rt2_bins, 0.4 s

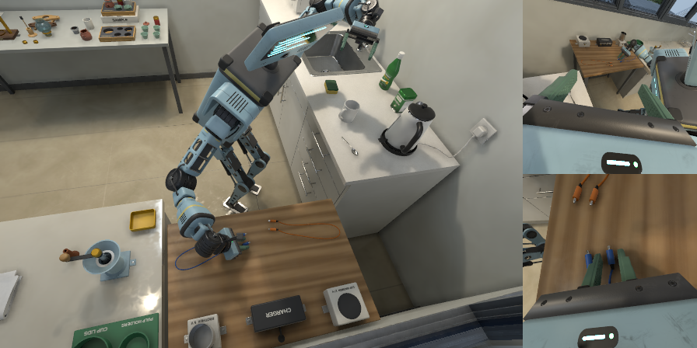R 332 -586 21, 40 52 -75, 79 -61 1, 28. L 414 199 494, 9 -92 -39, -99 -13 8, 110. Base. Camera 491 -896 1044, -21 53 -82, 89 46 7

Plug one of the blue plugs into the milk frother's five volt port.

0 128 128 125 128 128 128 190 128 128 128 128 128 128 0 128 128 128
